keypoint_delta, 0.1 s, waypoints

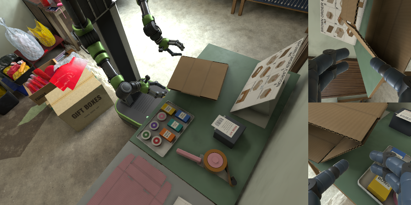R -94 893 646, 90 44 -5, 4 -20 -98, 32, tips 0 -25 145, 12 24 147, -12 24 147. L 30 878 936, 87 27 -41, -29 96 1, 32, tips 0 25 145, 12 -24 146, -12 -24 147. Base. Camera 1007, -14 84 53, 99 16 0

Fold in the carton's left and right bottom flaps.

R498521526520458486500489485t500500500i500500500m500500500 L486509483509483497516483538t500501500i500501500m500499500 B500500499
